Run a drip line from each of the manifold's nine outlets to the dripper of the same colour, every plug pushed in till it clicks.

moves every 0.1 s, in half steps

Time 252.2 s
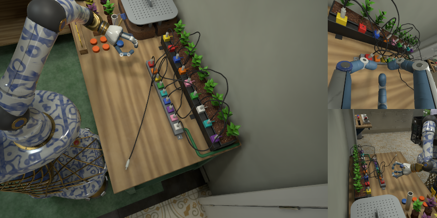C565 R482690418584548475486474404026t500479632i518510633m482511632e429612370

R442432444456522552500e497462460
R486458408458520556500
R524484383463516557500
R538496374469512559500
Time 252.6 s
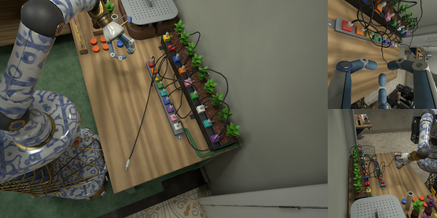C565 R480682396556565450493443418026t500479632i518510633m482511632e431605359

R544500370476508559500
R545500372483504560500
R545500372490498560500
R542504372497494558500
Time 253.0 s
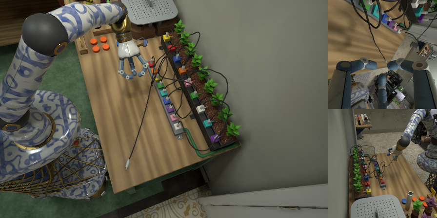C565 R488682372528576442517436425026t500479632i518510633m482511632e439600342

R534508371502490554500
R522514369509486552500
R508522369516482546500
R494530371521476543500
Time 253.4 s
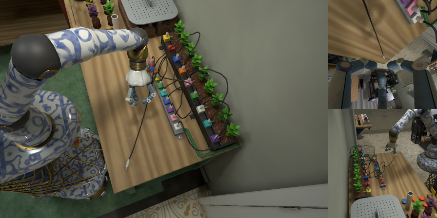C565 R492686340501587450550456426026t500479632i518510633m482511632e440597323

R484536374524472538500
R478538375529470531500
R476542375533466527500
R474546377535462521500e458490412
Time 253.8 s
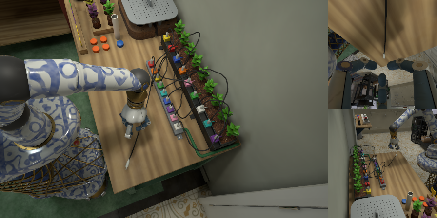C565 R488694316491594466572482433026t500479632i518510633m482511632e433593305

R478558385538458513500
R481580401536454505500
R484594428533454499500
R490588460526458495500
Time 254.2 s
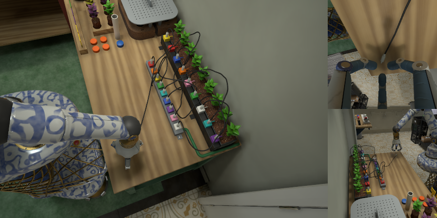C565 R484710296493599489591501459026t500479632i518510633m482511632e429596285

R497572483522466491500
R498552496513474492500
R498532499506482495500
R499516502
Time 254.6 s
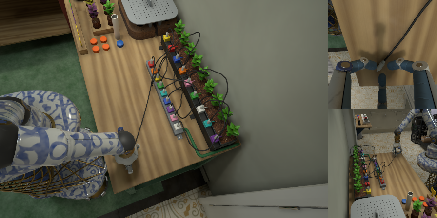C565 R484722294500600500598500479026t500479632i518510633m482511632e430602275

hold
hold
hold
R508518499
R516536499500502500500
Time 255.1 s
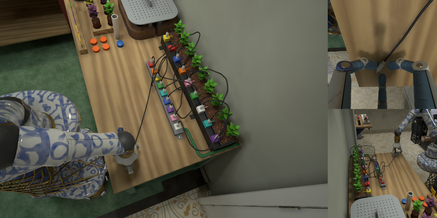C565 R484723294500600499598500479026t500479632i518510633m482511632e431603275

R516540499
R507532500
R503524500
R500520500
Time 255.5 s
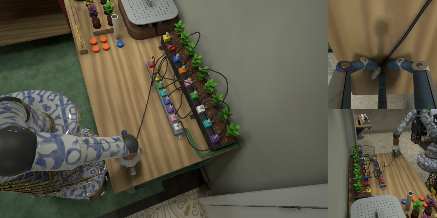C565 R487730294500600500598500478026t500479632i518510633m482511632e437608274

R500514500
R497508500
Rm500500501
Rt500500501i501500501
Rt500502501i499499501m502499501
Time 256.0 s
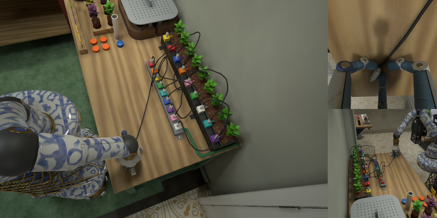C565 R487731294500600500598500478026t500479632i518510632m482511632e437608274

Rt500504501i497498501m503498501
Rm504498501
Rt500504501i496498501m504498501
Rt500503501i496498501m504498501
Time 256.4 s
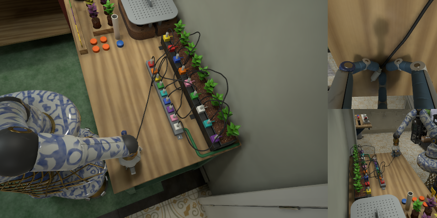C565 R487731294500600499598500478017t500484632i514508632m486509632e437608274

R500508500t500503500m504497500
Rt500498500i496498500m499500500
Ri496498500
Ri496498500
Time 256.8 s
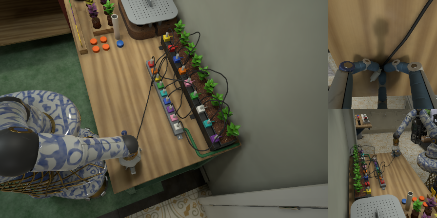C565 R487731294500600499598500478013t500484632i510506632m487508632e437608274

Ri497498501
Ri497498501
Ri497498501
Ri497498501
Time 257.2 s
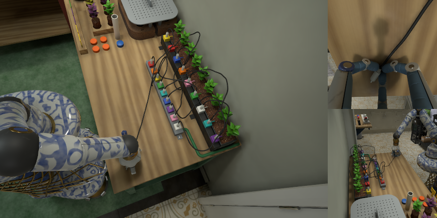C565 R487731294500600500598500478011t500483632i506504632m487508631e437608274

Ri497498501
Ri497498501
Ri497498501
Ri497498501
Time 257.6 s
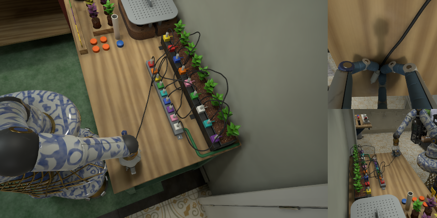C565 R487731294500600500598500478008t500483632i503502632m486508632e437608274

Ri497498501
Rt500504499i496498497m504498498
Rt500512494i487492488m514492490
Rt500519488i480488477m522487481
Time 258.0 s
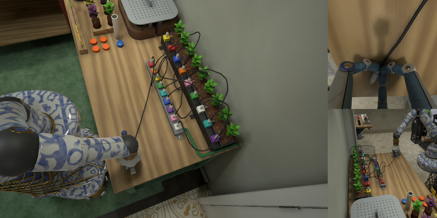C565 R487731294500600499598500478003t500485631i501502631m491506629e437608274

Rt500519486i478486474m522487479
R500504500t500519486m521488480
R500496500t500518487
R500484500t500518487i477486475
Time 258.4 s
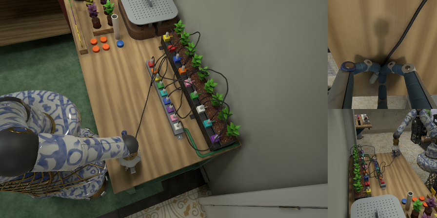C565 R487730294500600500598500478000t500487631i502502631m492505630e437608274

R500466500t500516490i479487480m518490484
R500448500t500512493i483489485m514492489e464462515
R499428502492508497500t500509495i487492490m509494493e457446538
R499412502483516493500t500511494i485491488m511493491e449434559
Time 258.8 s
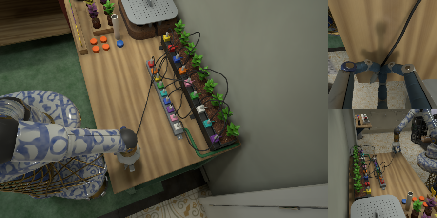C565 R487716294502600495597497474001t500487632i501502632m492506631e430601278

R499398502477520488500t500513491i483489484m514491488
R502388507475522487500t500515489i481488480m516490484
R509388519476522485500t500517487i478486477m519488482
R519394534477522481500t500519486i477485474m521487479
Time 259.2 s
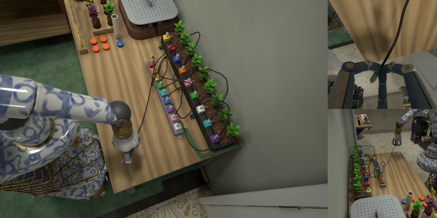C565 R488692296511597477590480461001t500487632i501502632m492505632e417587295

R537410555479520477500t500520484i475484470m522487476
R550426574483520475500t500520484
R559444586487518473500t500520484m522487476
R562456591489516472500
